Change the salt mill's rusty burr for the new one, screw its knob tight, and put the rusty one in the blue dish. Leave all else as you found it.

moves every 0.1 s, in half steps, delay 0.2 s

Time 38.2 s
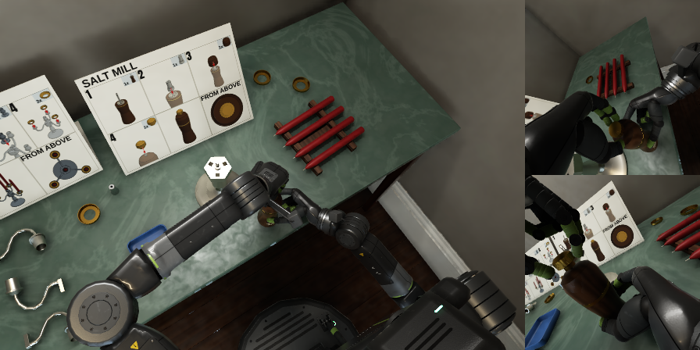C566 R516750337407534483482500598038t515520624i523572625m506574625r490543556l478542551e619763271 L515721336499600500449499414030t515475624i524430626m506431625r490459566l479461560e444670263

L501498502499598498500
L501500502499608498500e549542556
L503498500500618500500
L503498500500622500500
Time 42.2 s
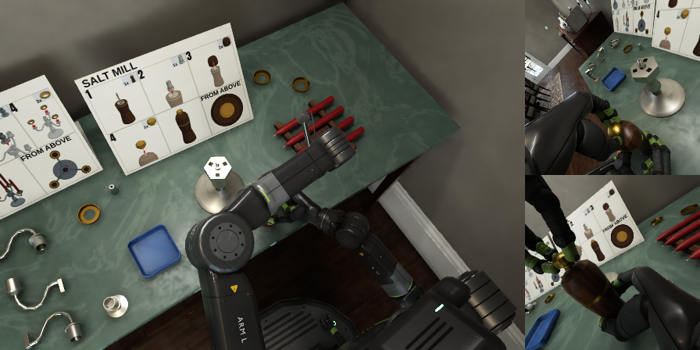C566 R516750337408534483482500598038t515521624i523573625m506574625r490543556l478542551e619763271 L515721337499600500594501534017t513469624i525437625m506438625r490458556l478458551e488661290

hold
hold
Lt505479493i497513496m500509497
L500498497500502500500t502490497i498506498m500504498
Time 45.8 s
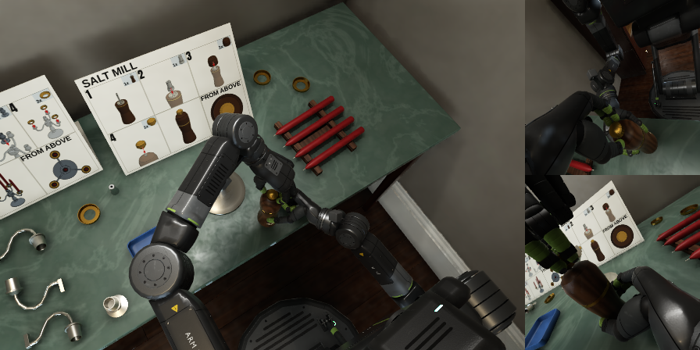C566 R516750337407534483482500598038t515520624i524572625m506574625r490543556l478542551e619763271 L515721337500600500408500538030t515475624i524431626m507431625r490459565l478461560e463682281

L498498497500498500500t500496500i500501499m500505500
L496498498500496500500t501492498i499506498m500503499l501500499
L496500498500488500500t501483495i498511497m499507497r500500497l501500497
L498500497501452502500t502483494
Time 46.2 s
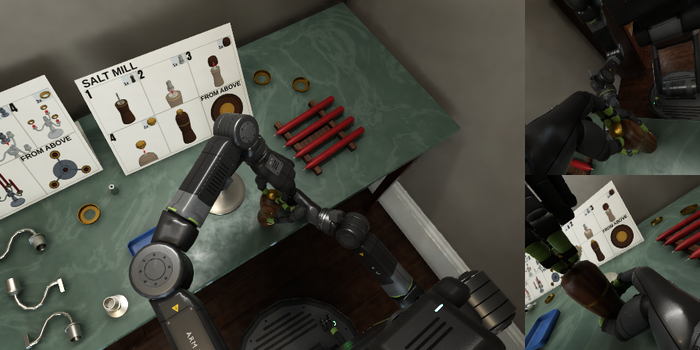C566 R516750337407534483482500598038t515520624i524572625m506574625r490543556l478542551e619763271 L515721337499600500407499537021t515472625i524434626m507436626r490459565l478461560e463681281

L498498497503410500500t502483495i498512497m499508497r500500497e426494440
L498498497503386500500t503482494i498513496m500509496r500500497l501500497
L498498497503384500500t503478492i498515495m500510496e432458431
L500498497502394499500t504477492i497516495m500510496r500500497e453438443
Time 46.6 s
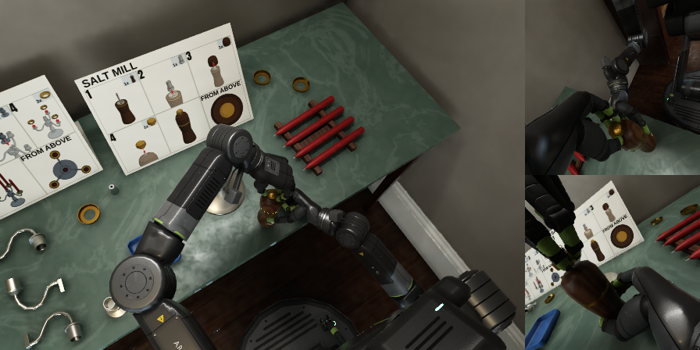C566 R516750337407534483482500598038t515520624i524572625m506574625r490543556l478542551e619763271 L515721337498600500400498508018t514469624i524435626m506437625r490459563l479461557e456681276

L500498497503404498500r500499497l500500498
L500498497504410499500l500500498
L502498496503412500500
L503498498500416500500t504476491r500499498l500499499e513454501
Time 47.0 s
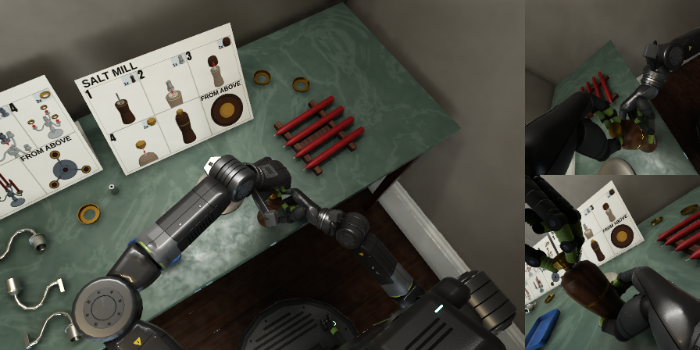C566 R516750337408534483482500598038t515520624i524572625m506574625r490543556l478542551e619763271 L515721337499600500425499434017t514469624i524436626m506438624r490459559l479461554e446671265

Re500502500 L503498498500412500500e513500518
L502498499501400502500e523526535
L501498502503388500500t505476491r499499499l500499499
L501498502503382500500e568484562
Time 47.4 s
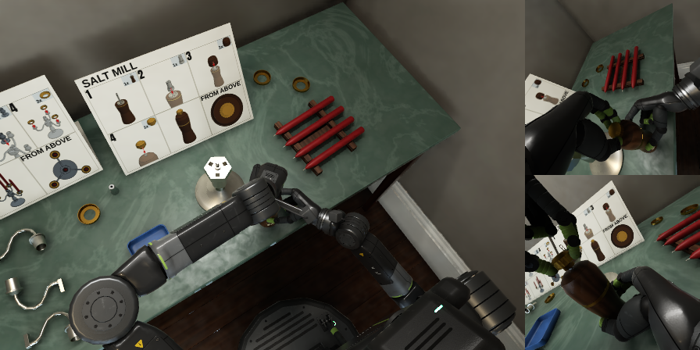C566 R516750336407534483482500598038t515520624i524572625m506574625r490543556l478542551e619763271 L515721336499600499467499406017t513469624i524437626m506438625r490458557l479460552e447663264

L503498500501378502500
L501498502501378502500e600470568
L501498502501376502500
L500498500501376502500e603494558
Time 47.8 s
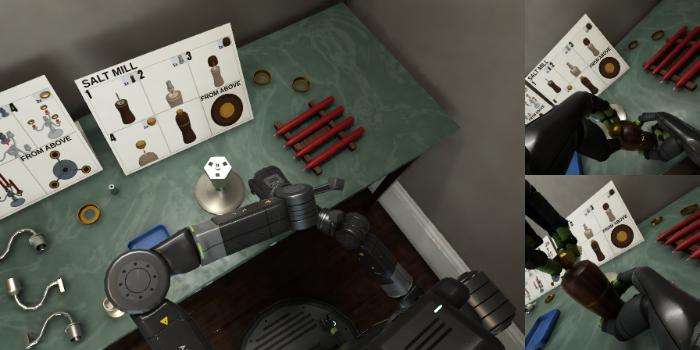C566 R516750337408534483482500598038t515520624i524572625m506574625r490543556l478542551e619763271 L515721336500600500552500415017t513469624i524437626m506438625r490457556l478459551e458663275

L500498500498376501500
L500498500498378501500t507476491l500499499e582522544
L500498500500376500500e583506531
L499498498500376500500e581480519
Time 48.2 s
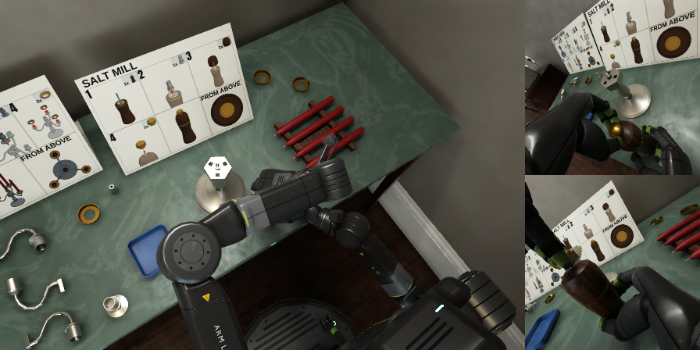C566 R516750337407534483482500598038t515520624i524573625m506574625r490543556l478542551e619763271 L515721337499600501596501471017t513469624i524437626m506438625r489457556l478459551e476661285

L499498498500386500500e575476514
L499498498500426500500
hold
L499498498
